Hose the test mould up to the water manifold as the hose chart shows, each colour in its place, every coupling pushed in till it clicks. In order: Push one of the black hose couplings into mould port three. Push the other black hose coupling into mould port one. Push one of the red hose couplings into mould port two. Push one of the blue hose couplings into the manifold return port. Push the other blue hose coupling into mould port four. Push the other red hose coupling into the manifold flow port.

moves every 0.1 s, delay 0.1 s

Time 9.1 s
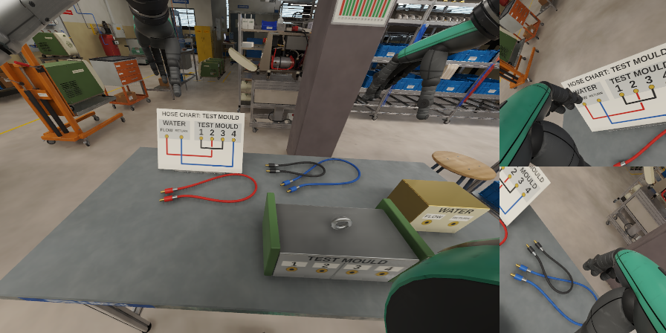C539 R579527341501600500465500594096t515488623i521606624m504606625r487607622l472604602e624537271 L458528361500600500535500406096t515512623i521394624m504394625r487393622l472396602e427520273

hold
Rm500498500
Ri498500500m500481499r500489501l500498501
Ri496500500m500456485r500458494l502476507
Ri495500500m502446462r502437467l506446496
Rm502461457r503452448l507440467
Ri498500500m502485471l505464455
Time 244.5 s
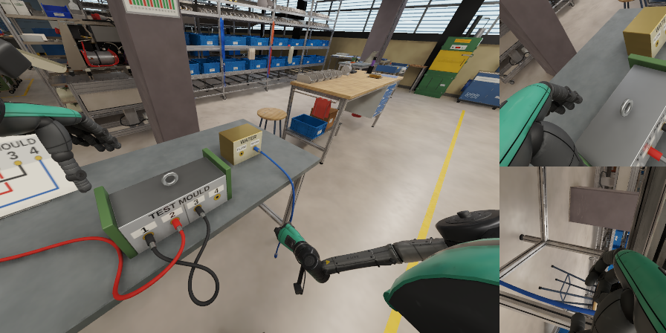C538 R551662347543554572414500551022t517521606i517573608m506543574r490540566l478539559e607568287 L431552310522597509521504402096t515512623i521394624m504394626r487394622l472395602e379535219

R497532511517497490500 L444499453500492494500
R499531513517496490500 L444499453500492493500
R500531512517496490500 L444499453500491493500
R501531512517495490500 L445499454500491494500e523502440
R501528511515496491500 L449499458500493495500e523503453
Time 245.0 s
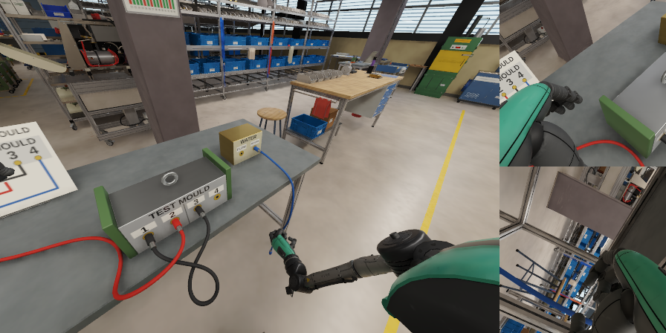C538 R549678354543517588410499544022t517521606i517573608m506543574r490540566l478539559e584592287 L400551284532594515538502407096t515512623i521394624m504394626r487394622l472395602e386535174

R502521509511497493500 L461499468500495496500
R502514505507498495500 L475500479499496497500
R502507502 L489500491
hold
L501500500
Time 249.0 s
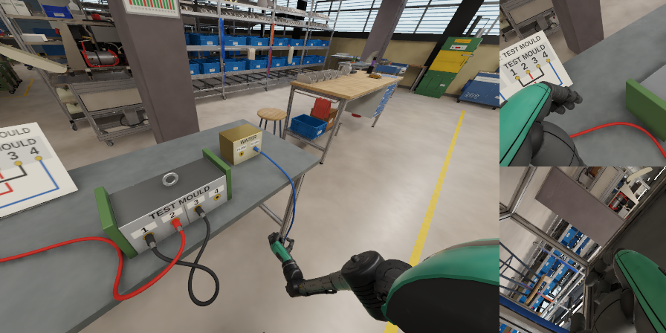C538 R549684357541503591409501541022t517521606i517573608m506543574r490540566l478539559e571600282 L389551274535592517543500410096t515512623i521394624m504394626r487394622l472395602e391536164

hold
hold
hold
hold
hold
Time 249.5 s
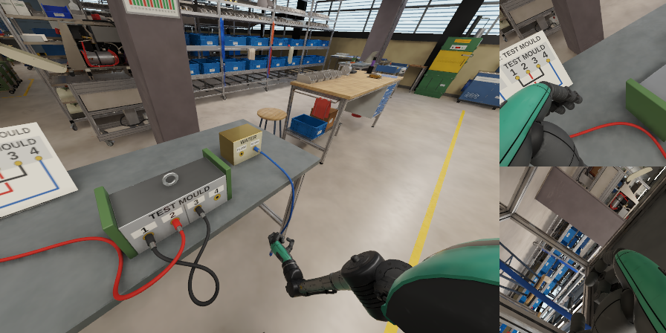C538 R549684357541503591409501541022t517521606i517573608m506543574r490540566l478539559e571600282 L389551274535592517543500410096t515512623i521394624m504394626r487394622l472395602e391536164

hold
hold
hold
hold
hold
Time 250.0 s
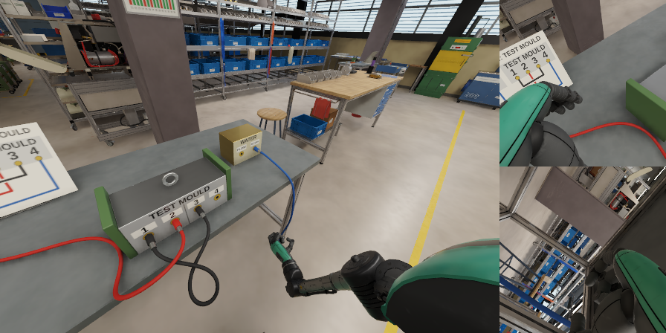C538 R549684357541503591409501541022t517521606i517573608m506543574r490540566l478539559e571600282 L389551274535592517543500410096t515512623i521394624m504394626r487394622l472395602e391536164

hold
hold
hold
hold
hold
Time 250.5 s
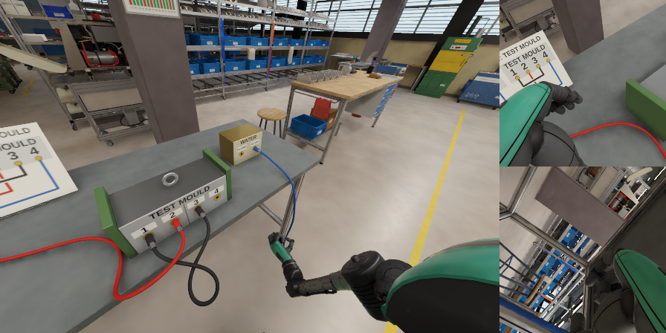C538 R549684357541503591409501541022t517521606i517573608m506543574r490540566l478539559e571600282 L389551274535592517543500410096t515512623i521394624m504394626r487394622l472395602e391536164

hold
hold
hold
hold
hold
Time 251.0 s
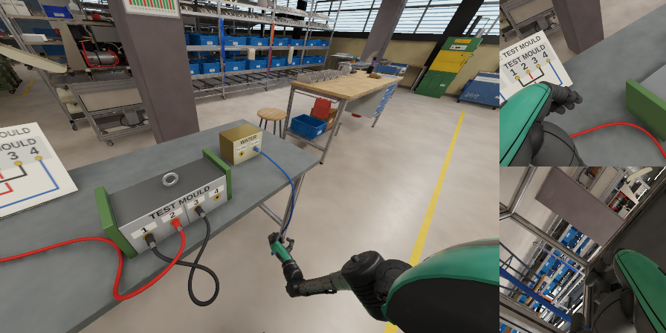C538 R549684357541503591409501541022t517521606i517573608m506543574r490540566l478539559e571600282 L389551274535592517543500410096t515512623i521394624m504394626r487394622l472395602e391536164

hold
hold
hold
hold
hold
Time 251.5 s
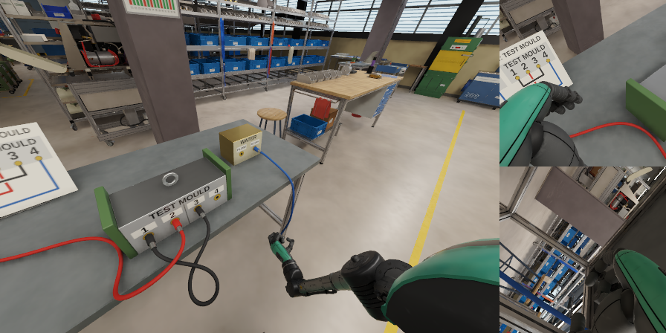C538 R549684357541503591409501541022t517521606i517573608m506543574r490540566l478539559e571600282 L389551274535592517543500410096t515512623i521394624m504394626r487394622l472395602e391536164

hold
hold
hold
hold
hold
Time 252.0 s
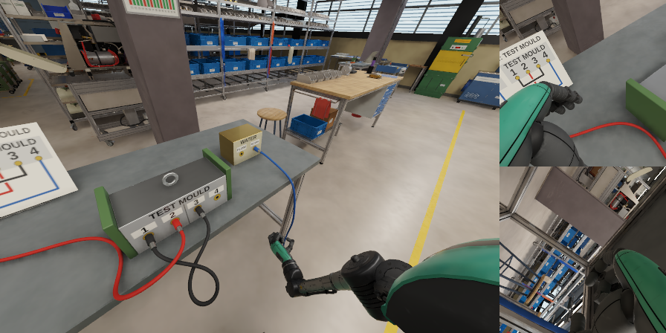C538 R549684357541503591409501541022t517521606i517573608m506543574r490540566l478539559e571600282 L389551274535592517543500410096t515512623i521394624m504394626r487394622l472395602e391536164

hold
hold
hold
hold
hold
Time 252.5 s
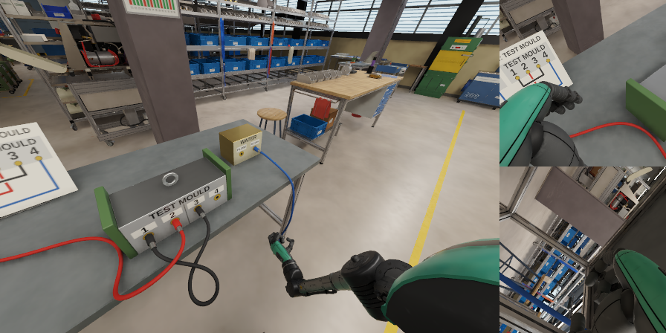C538 R549684357541503591409501541022t517521606i517573608m506543574r490540566l478539559e571600282 L389551274535592517543500410096t515512623i521394624m504394626r487394622l472395602e391536164

hold
hold
hold
hold
hold
